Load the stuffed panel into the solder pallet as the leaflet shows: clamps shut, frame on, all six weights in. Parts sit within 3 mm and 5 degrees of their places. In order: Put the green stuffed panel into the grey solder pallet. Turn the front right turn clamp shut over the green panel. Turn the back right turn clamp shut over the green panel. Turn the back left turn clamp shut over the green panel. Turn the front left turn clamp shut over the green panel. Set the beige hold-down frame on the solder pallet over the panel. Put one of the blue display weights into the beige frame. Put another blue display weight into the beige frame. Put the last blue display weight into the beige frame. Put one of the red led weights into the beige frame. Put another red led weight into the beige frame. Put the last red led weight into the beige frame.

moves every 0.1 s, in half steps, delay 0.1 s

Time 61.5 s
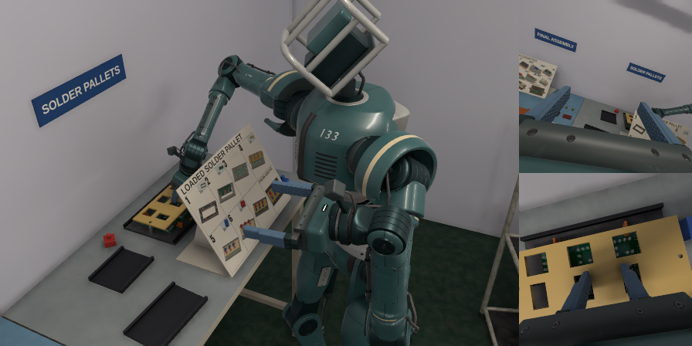C533 R422749601462590521545498589049e474658645 L496633428409507541540490591110e556702419

R498508502
R500510500
R500510498
R500510498
R502510500
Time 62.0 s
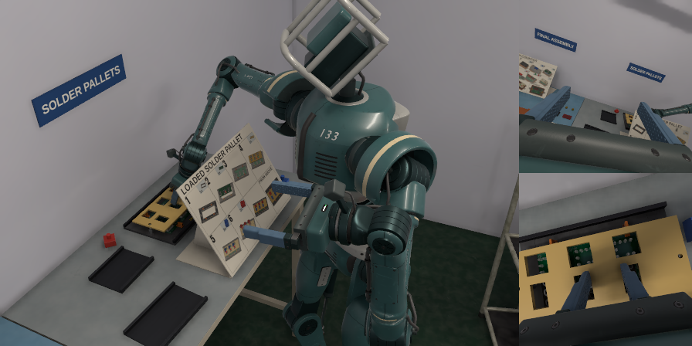C533 R422751602462590521545498589049e472658644 L496633428409507541540490591110e556702419

R500510500
R500510500
R500510500
R500498500
hold
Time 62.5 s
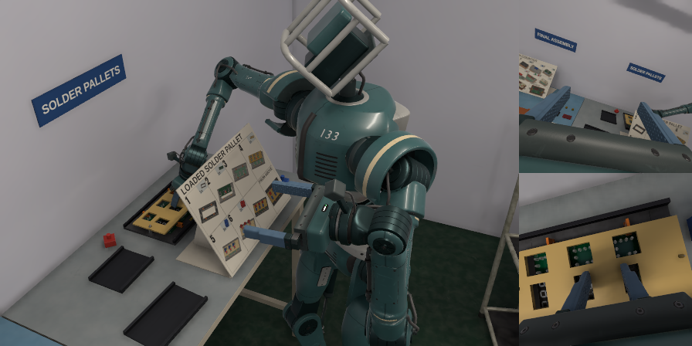C533 R422753602462590521545498589049e471659643 L496633427409507541540490591110e556702419

hold
hold
hold
hold
R500500500500500500513
hold
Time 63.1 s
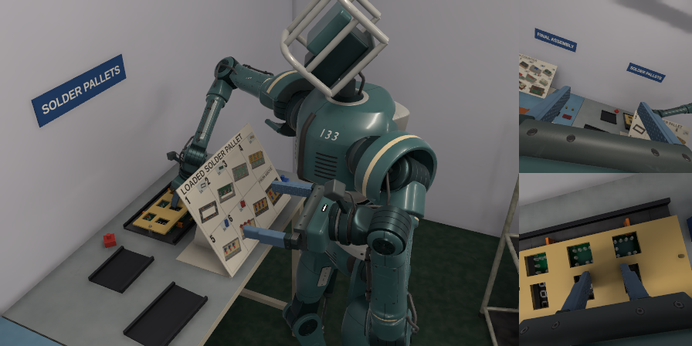C533 R422753602462590521545498589049e471659643 L496633428409507541540490591110e556702419

hold
hold
R502498500
R502486500500496500500
R498470500500490502471
R486456502500474504500
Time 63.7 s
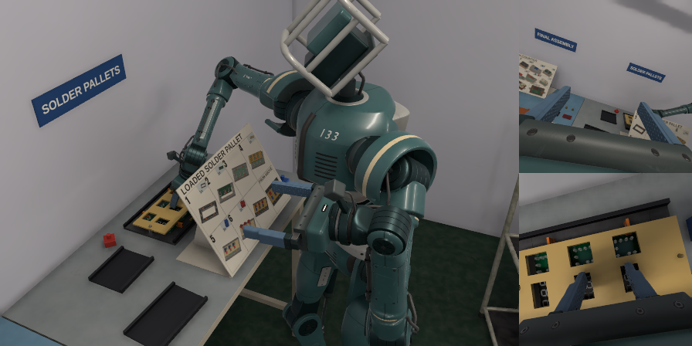C533 R422752601462590520544498590062e472659643 L496633427409507541540490591110e556702419

R474450501500456504500
R458458505501446506500
R444468506499442508500
R436480507499442508500
R438492507499444506500
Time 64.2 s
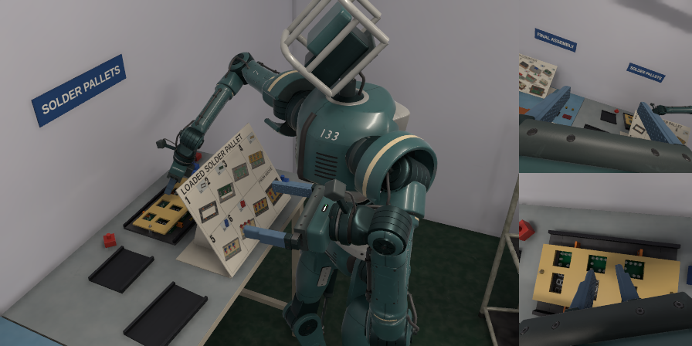C533 R415742602455589506512499599033e483658650 L496633427409507541540490591110e556702419

R448502506499448506500
R460510504499454506500
R474512503499466506500
R488512501500476504500
R496508500500486502500
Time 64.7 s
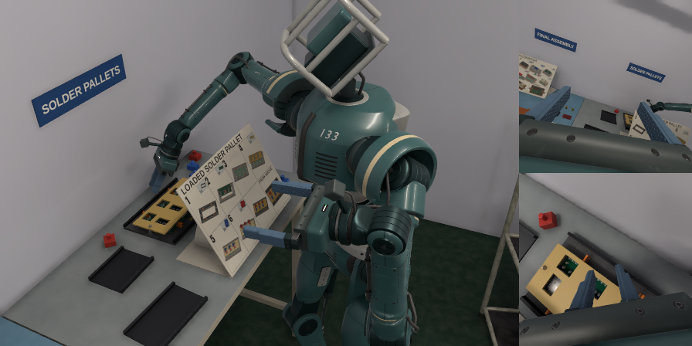C533 R401742604453586482465500593033e481657649 L496633428409507541540490591110e556702419

R500504500500494500500
R502502500500498500500
hold
R500500500
hold
B500499499
B496495490
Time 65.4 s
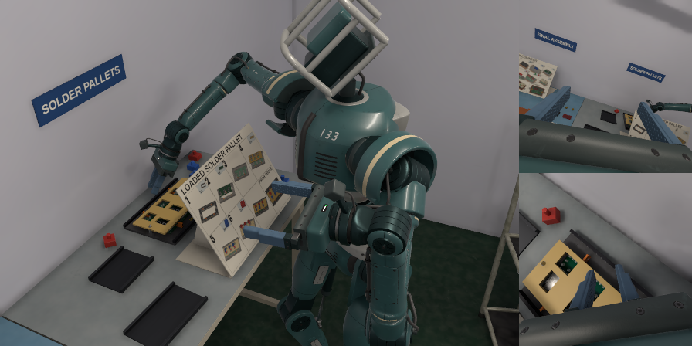C533 R401744604453586479458500591033e481657649 L496633427409507541540490591110e556702419

B488488473
B480481455
B474476442
B472474438
B474475441
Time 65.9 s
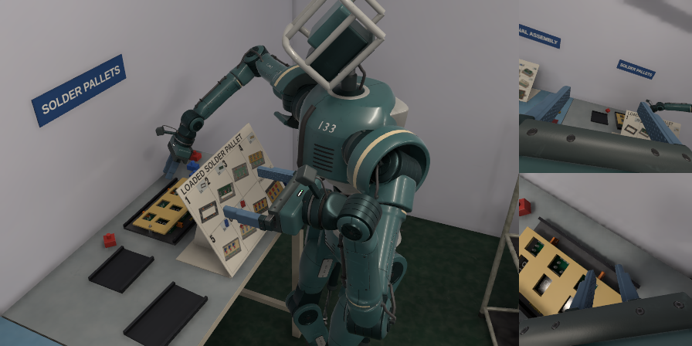C533 R413743631451586484469500595033e498657666 L487633445415507552551490586110e545702429

B479479452
B487486469
B495495488
hold
hold
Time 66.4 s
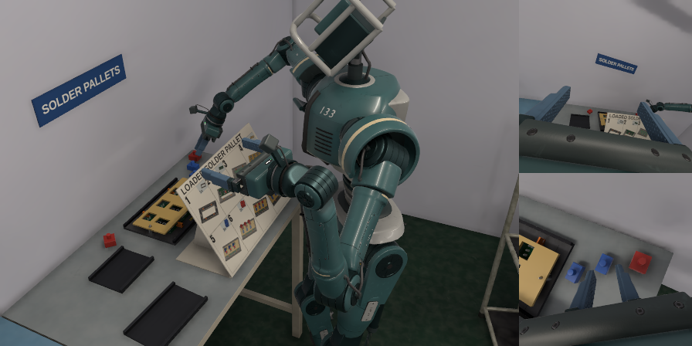C533 R433744664449586491484500599033e522657686 L479632469423507564563491577110e534702445

hold
hold
hold
hold
R490516497
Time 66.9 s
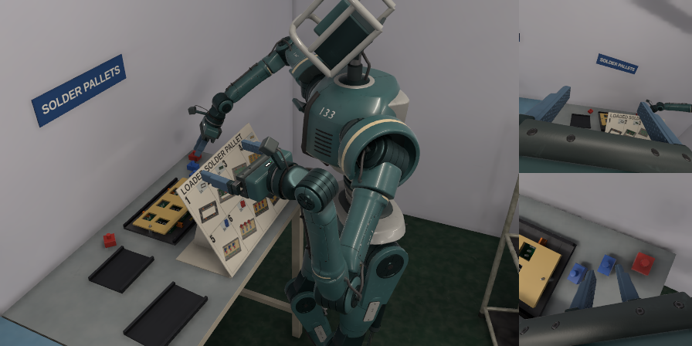C533 R432744663449586491483500599033e521657685 L478633468423507563563490577110e534702444

R481534496
R477542496
R480538497
R486526497
R490516497
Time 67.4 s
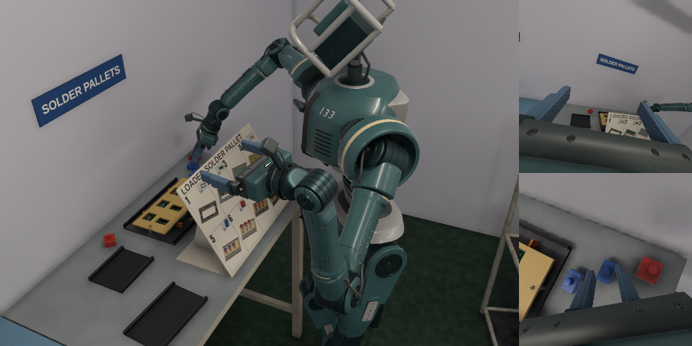C533 R428751662450586492483500599033e513658683 L478633468423507563563490577110e534702444

hold
hold
hold
R500500500500500500467
hold
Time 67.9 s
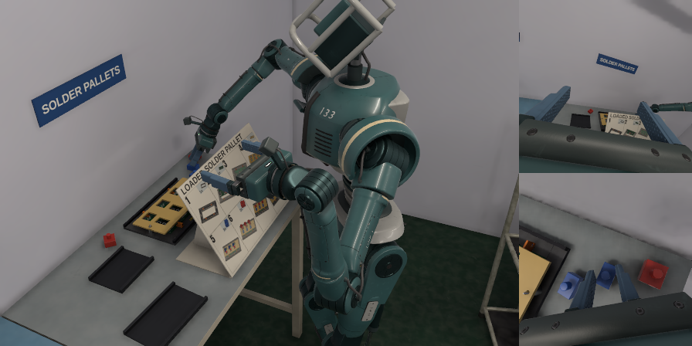C533 R427753662449586492483500599033e511659682 L478633468423507563563490577110e534702444

R500500500
hold
hold
hold
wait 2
R500480500
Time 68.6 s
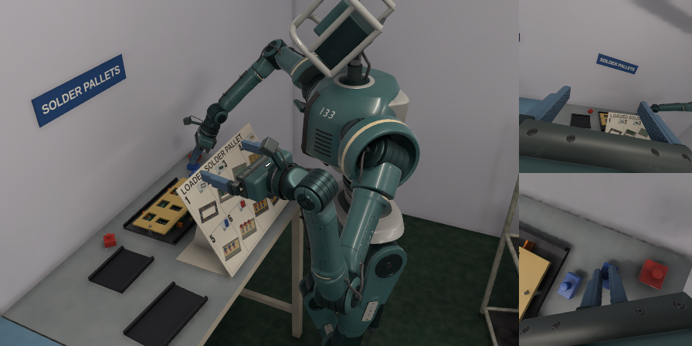C533 R427753662449586492483500599012e511659682 L478633468423507563563490577110e534702444

R500460496
R501440474
R502434445
R502442418
R505460402
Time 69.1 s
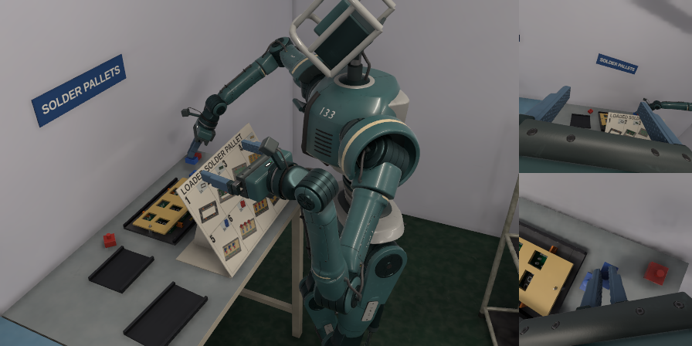C533 R427740654449586492484500599012e515657684 L478633468423507563563490577110e534702444

R504478393
R504488389
R504498389
R505506391e427506466
R505514402e426506460
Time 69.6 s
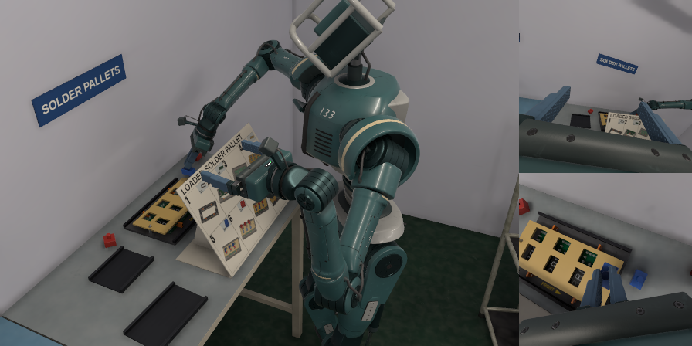C533 R428736625449586492484499599012e505658680 L478633468423507563563490577110e534702444

R503520415e433506460
R503526441e449514464
R503528464
R502520484
R500508496
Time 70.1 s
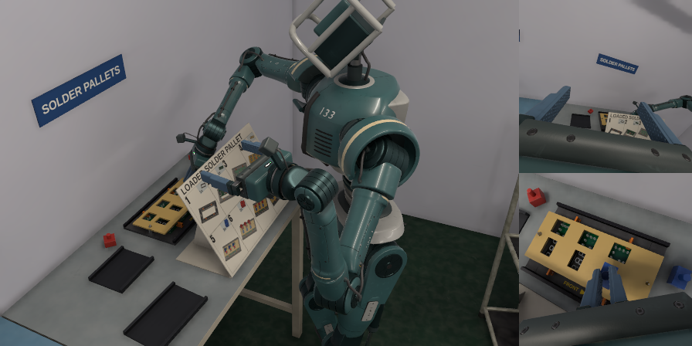C533 R428742609449585492483499599012e490661671 L478633468423507563563490577110e534702444

R500502500
hold
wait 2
R498502501500502500500
R499506503
R499510503
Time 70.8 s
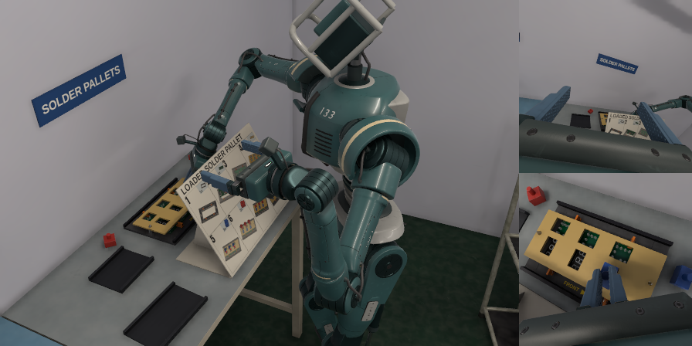C533 R428743608449585492484499599012e489662670 L478633468423507563563490577110e534702444

R501512502
R500512500
R500512500
R500510500
R500510500
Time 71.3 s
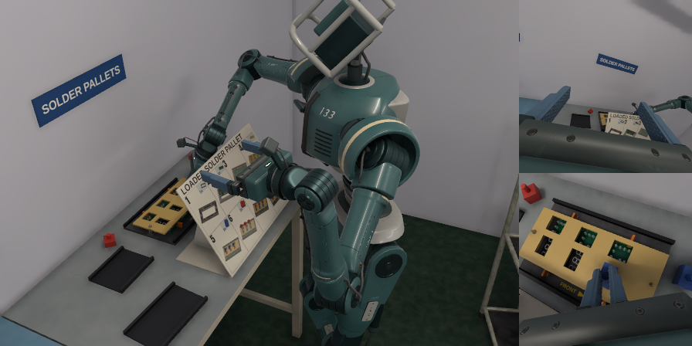C533 R428746609448585493484499599012e488663670 L478633468423507563563490577110e534702444

R500512500
R500512500
R500512500
R500512500
R500500500
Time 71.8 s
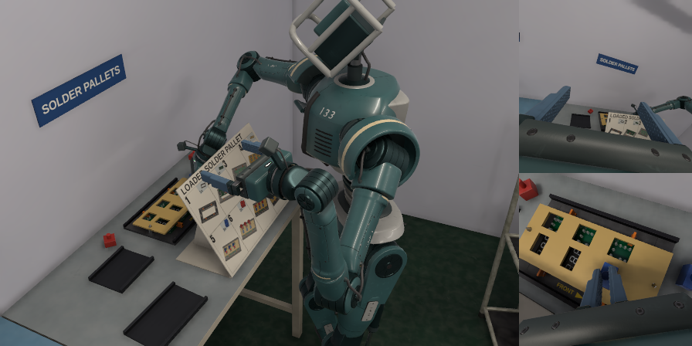C533 R428749609448585493484499599013e488664669 L478633468423507563563490577110e534702444

hold
hold
hold
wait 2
R500500500500500500516
hold
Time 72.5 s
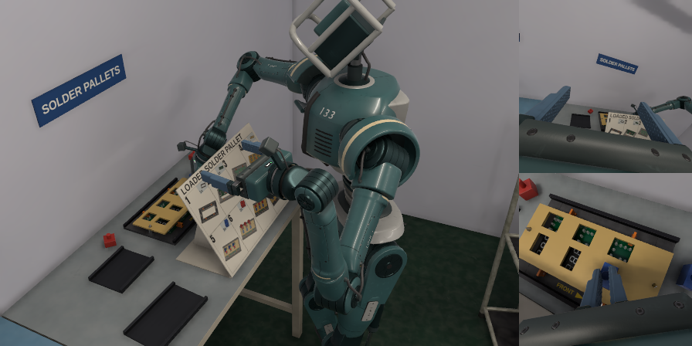C533 R428749609448585493484499599012e488664669 L478633468423507563563490577110e534702444

hold
hold
hold
R500486500
R501466502500500500505
